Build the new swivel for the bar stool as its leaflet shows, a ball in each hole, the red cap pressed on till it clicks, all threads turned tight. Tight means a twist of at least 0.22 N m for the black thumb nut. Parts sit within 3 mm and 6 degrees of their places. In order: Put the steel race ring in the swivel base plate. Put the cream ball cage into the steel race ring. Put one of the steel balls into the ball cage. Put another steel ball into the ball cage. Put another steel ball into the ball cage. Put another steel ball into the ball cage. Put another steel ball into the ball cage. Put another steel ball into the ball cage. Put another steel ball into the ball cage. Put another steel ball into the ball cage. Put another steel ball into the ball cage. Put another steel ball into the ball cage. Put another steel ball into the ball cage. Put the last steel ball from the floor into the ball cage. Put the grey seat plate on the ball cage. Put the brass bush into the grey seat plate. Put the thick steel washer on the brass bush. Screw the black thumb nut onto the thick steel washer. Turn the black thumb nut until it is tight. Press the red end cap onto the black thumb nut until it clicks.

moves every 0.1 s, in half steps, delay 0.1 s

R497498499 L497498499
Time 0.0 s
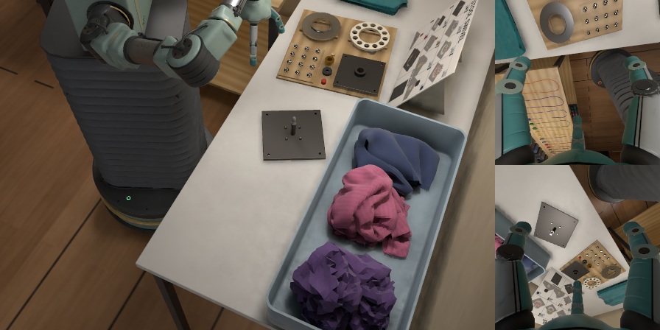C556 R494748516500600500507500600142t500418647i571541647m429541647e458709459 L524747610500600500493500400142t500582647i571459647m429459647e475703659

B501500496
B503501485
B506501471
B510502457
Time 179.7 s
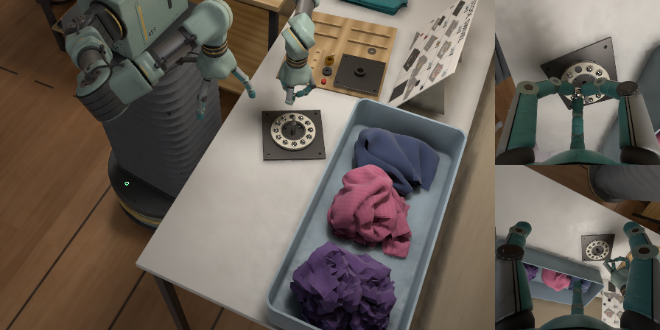C556 R471748469500600500556500583142t500418647i571541647m429541647e411710438 L523805510500600500599500514013t500514632i513493632m487493632e530748580

L499582498499502498500
L496570501499502498500
L497550502
L497532502500502500500
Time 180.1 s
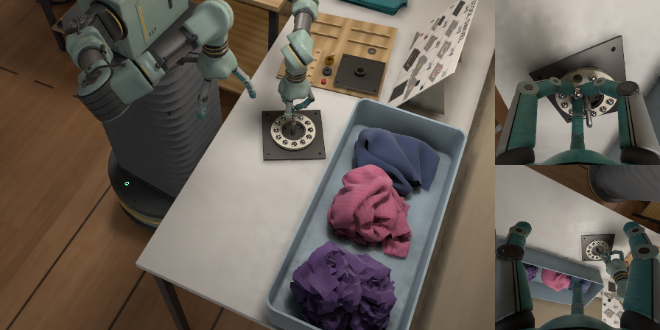C556 R471748469500600500555500583142t500418647i571541647m429541647e411710438 L523819510500600500599500513013t500514632i513493632m487493632e529756580

L499516503
hold
hold
hold
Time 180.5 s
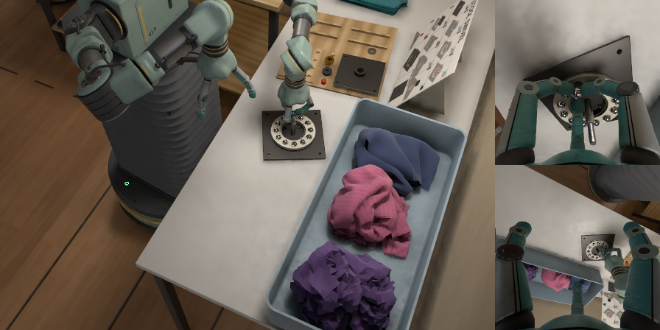C556 R471748469500600500555500583142t500418647i571541647m429541647e411710438 L523823510500600500599500512013t500514632i513493632m487493632e528758580

hold
L499500503
L501502502
L501506502
L501506502
L498506501
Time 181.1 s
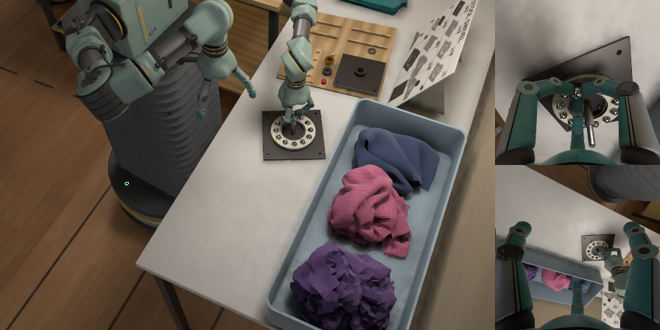C556 R471748469500600500555500583142t500418647i571541647m429541647e411710438 L523824510500600500599500512013t500514632i513493632m487493632e528758580

hold
hold
hold
Lt500498499i495503497m505502497
Lt500499500i498501499m502501499
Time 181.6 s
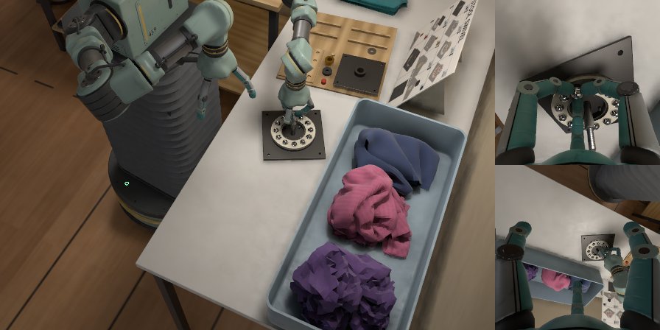C556 R471748469500600500555500583142t500418647i571541647m429541647e411710438 L523825510500600500599500512013t500514632i513493632m487493632e528759580

L499498503t500501500i501500500m499500500
Lt500502500i502499500m498499500
Lt500503500i503498500m497498500
Lt500504500i504498500m496498500
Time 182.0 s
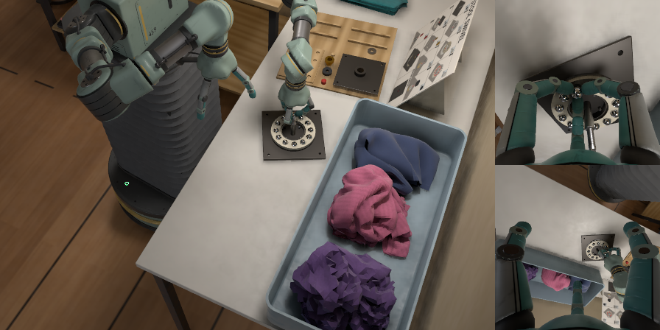C556 R471748469500600500555500583142t500418647i571541647m429541647e411710438 L523825510500600500599500512016t500516633i514492633m486492633e528759580

Lt500505500i504497500m496497500
hold
Lt500503500
Lt500502500
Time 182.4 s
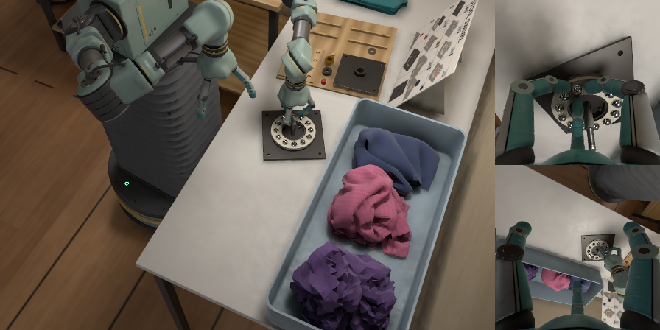C556 R471748469500600500555500583142t500418647i571541647m429541647e411710438 L523825510500600500599500512025t500521632i518490633m482490633e528759580

hold
L498496501
L498490501
L498478501
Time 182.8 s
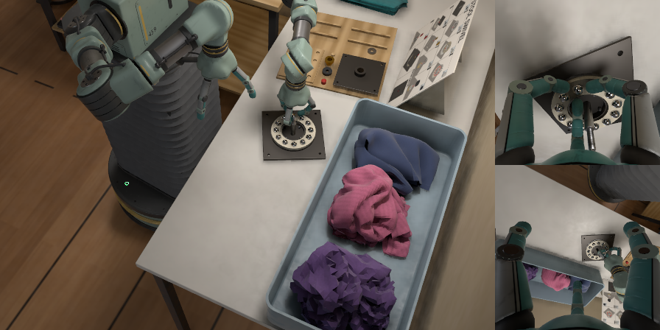C556 R471748469500600500555500583142t500418647i571541647m429541647e411710438 L523824510500600500599500512028t500522632i519489633m481489633e528759580

L497462502
L498438504
L502418506t500499500
L512408518
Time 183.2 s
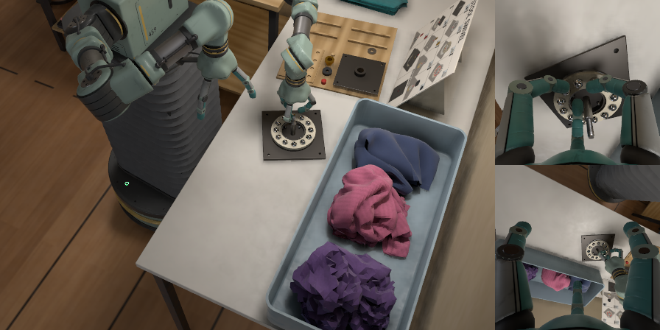C556 R471748469500600500555500583142t500418647i571541647m429541647e411710438 L523817510500600500599500512028t500523632i519489633m481489633e529753580

L524414535
L533434548
L538458552
L530478545
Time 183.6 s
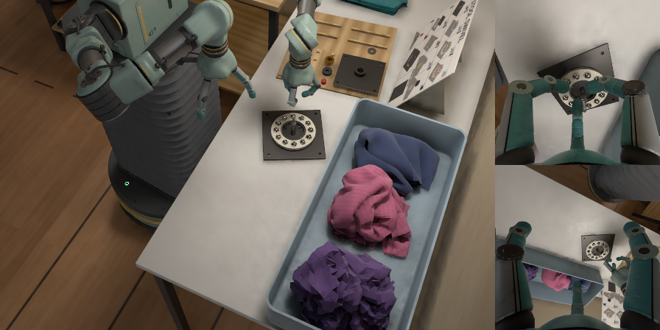C556 R471748469500600500555500583142t500418647i571541647m429541647e411710438 L528804515500600500599500512027t500522632i519489633m481489633e532744587

L521488531
L511492517
hold
L499498503
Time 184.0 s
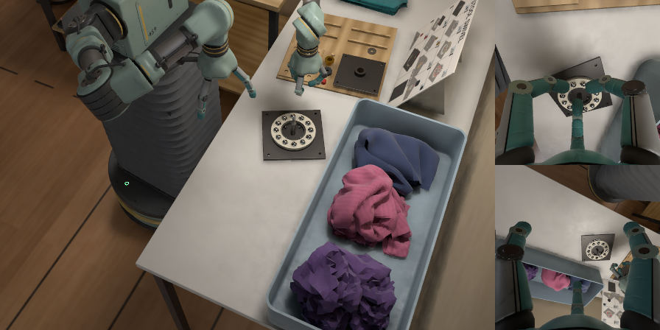C556 R471748469500600500556500583142t500418647i571541647m429541647e411710438 L532802520500600500599500512027t500522632i519489633m481489633e532743591

hold
hold
Lt500503502i502499502m498499502
Lt500515511i513492511m487492511
Lt500537516i532481516m468481516
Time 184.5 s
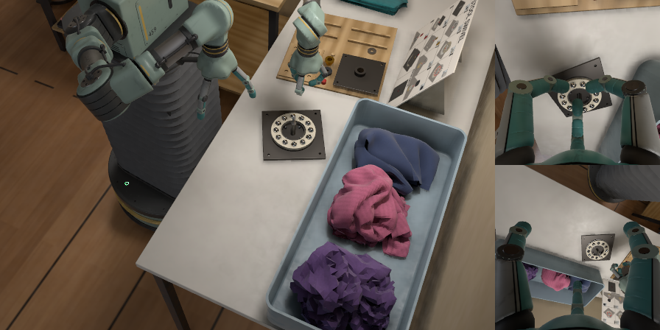C556 R471748469500600500555500583142t500418647i571541647m429541647e411710438 L532802520500600500599500512034t500525636i521488636m479488636e532743591

Lt500551512i545474512m455474512
Lt500541505i541477504m459477504
Lt500527498
Lt500512498
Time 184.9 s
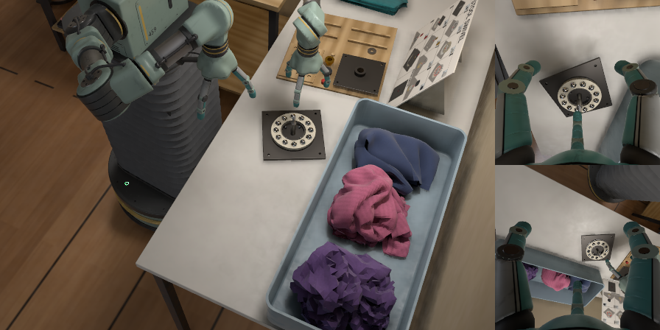C556 R471748469500600500555500583142t500418647i571541647m429541647e411710438 L532802520500600500599500512139t500576648i568461648m432461648e532743591

hold
hold
L499480503t500488500i493504500m507504500
L502464503t500487500i490506500m510506500
L516454513m509505499
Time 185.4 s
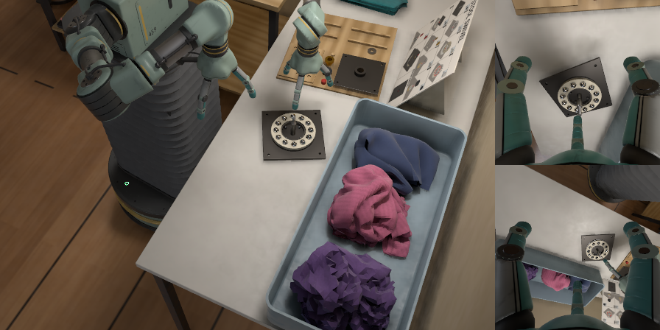C556 R471748469500600500555500583142t500418647i571541647m429541647e411710438 L532801520500600500599500512138t500576647i567462648m433462647e532742591

L535458527t500493499i492504499m509505499
L562478545t500494499i491505499m509505499
L582502560500502500500t500495500i491505500m510506500
L595520568t500495500i490505500m511506500
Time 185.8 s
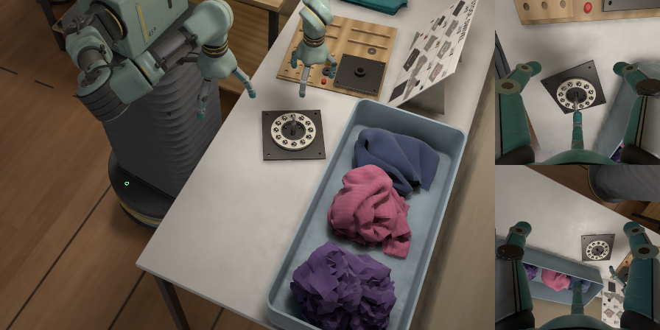C556 R471748469500600500555500583142t500418647i571541647m429541647e411710438 L539795525500600500599500512112t500565646i556468647m445468646e533738597

L602530571t500494500i490506500m511506500
L602532571t500493500i490506500m511506500
L602534571t500492500i490506500m511506500
L599534570t500492500i490506500m511506500
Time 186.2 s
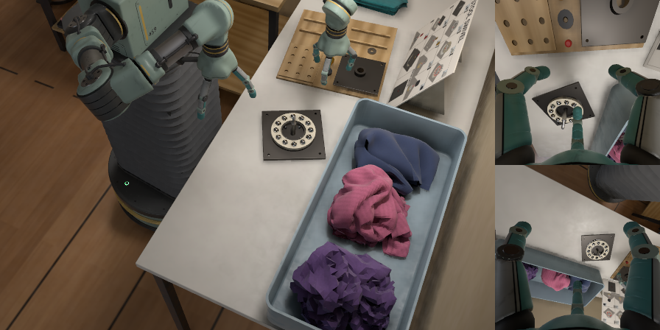C556 R471748469500600500555500583142t500418647i571541647m429541647e411710438 L555800536499600500599501511092t500559646i546474647m456474646e534740603

L598536569501502497500t500492500i490506500m510506500
L597538567t500492500i489506500m510506500
L589544563t500489500i494503500m504502500
L570552549t500488500i495503500m504502500
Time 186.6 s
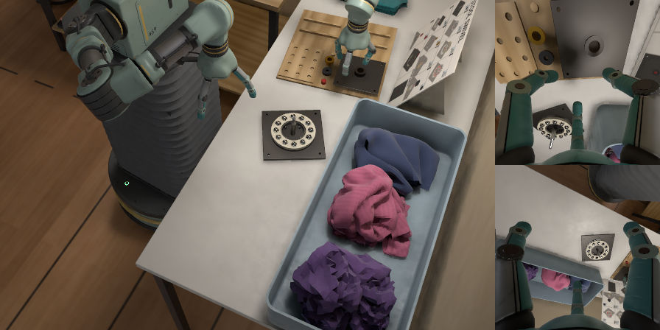C556 R471748469500600500555500583142t500418647i571541647m429541647e411710438 L575807549500600500599500510065t500548646i533481647m469482647e534744607

L544556533t500488500i497502500m502501500
L521546517t500499500i496502499m503502500
L507534507t500497499i492505498m508505498
Lt500499500i499501500m501500500
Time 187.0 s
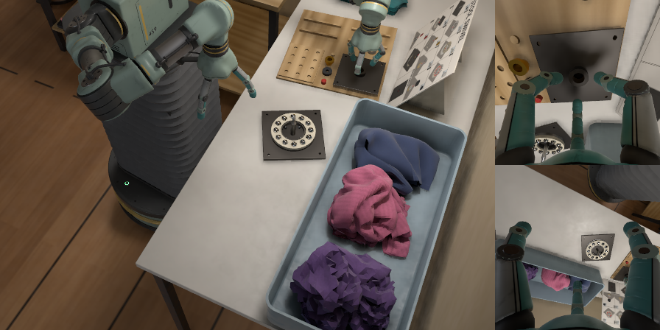C556 R471748469500600500555500583142t500418647i571541647m429541647e411710438 L583817555500600500599500510053t500538647i529483647m472484646e534749605

L498506501t500494499i496502499m503502499
Lt500498501i503498501m496498501
Lt500499500i500499500m499500500
Lt500499501i503498501m497498501
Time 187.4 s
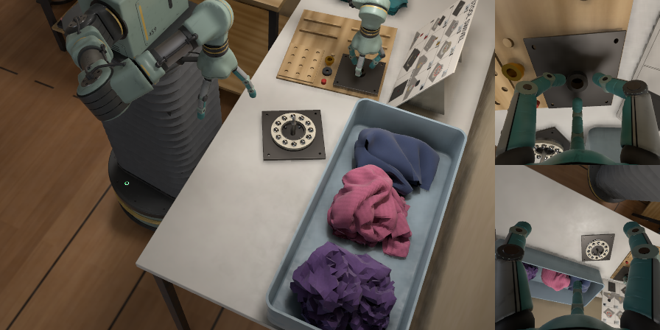C556 R471748469500600500555500583142t500418647i571541647m429541647e411710438 L583819555500600500599500510049t500534647i527484646m473484646e534750605

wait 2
L496496501
L496498501
L496506501
L496514501
L494518499
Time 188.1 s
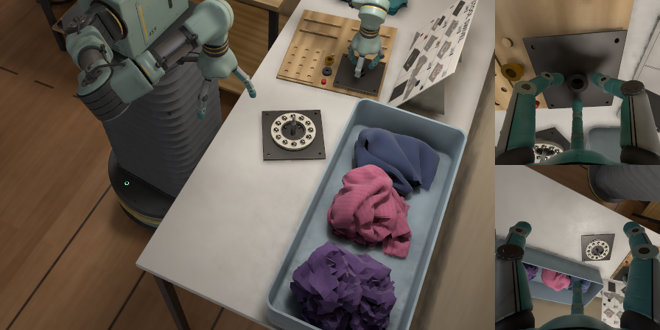C556 R471748469500600500555500583142t500418647i571541647m429541647e411710438 L583820555500600500599500510050t500533647i528483647m472483647e534751605

L497516499
L497510499
hold
hold
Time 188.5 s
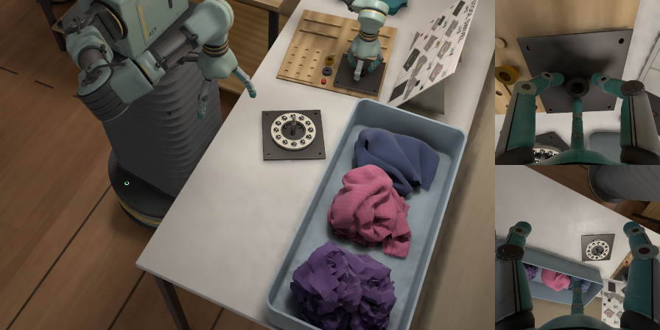C556 R471748469500600500555500583142t500418647i571541647m429541647e411710438 L583823555500600500599500510050t500533647i528483647m472483647e534752605

hold
hold
hold
L496496501
hold
L494496499
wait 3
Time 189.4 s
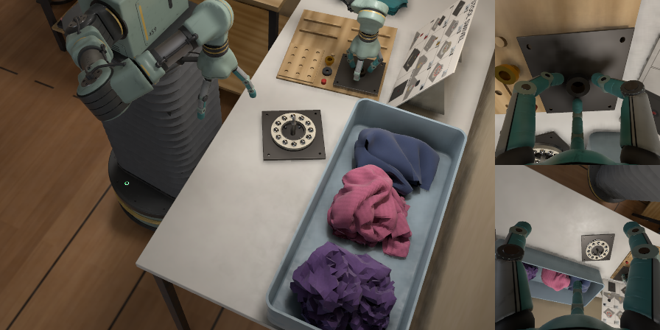C556 R471748469500600500555500583142t500418647i571541647m429541647e411710438 L583822554500600500599500510050t500533647i528483647m472483647e534752605

Lt500495500i496503500m504502500
Lt500494500m504503500
Lt500494500i495503500m504503500
Lt500494500i495503500m505503500
Lt500494500i495503500m505502500
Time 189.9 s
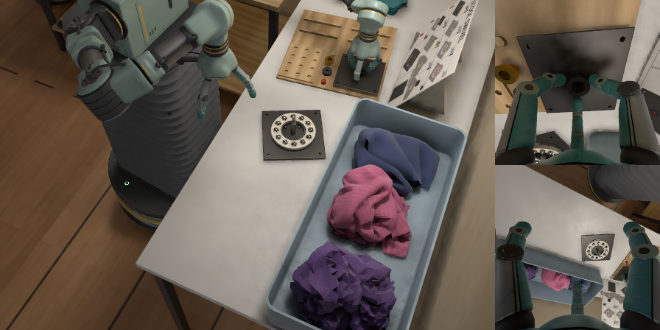C556 R471748469500600500555500583142t500418647i571541647m429541647e411710438 L583822554500600500599500510040t500527647i524486647m475486647e534752605

Lt500499500i495503500m505502500
Lt500500499i499500500m505503500
Lm504503500
Lm505503500
